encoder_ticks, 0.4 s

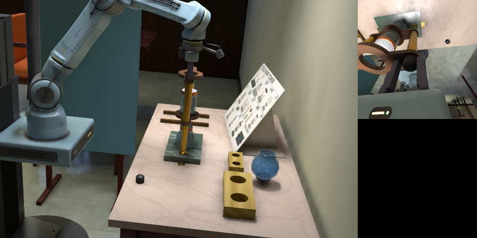R joints -17 29 -40 78 -11 95 122, 585 -70 315, 0 0 -100, 12 -99 0, 36. Torso joints 417. Camera 671 -1547 702, -7 94 -35, 99 10 7
1852,2377,1595,2933,1928,3134,3438,36,417

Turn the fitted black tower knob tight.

1937,2374,1735,2897,1865,3139,2981,36,417
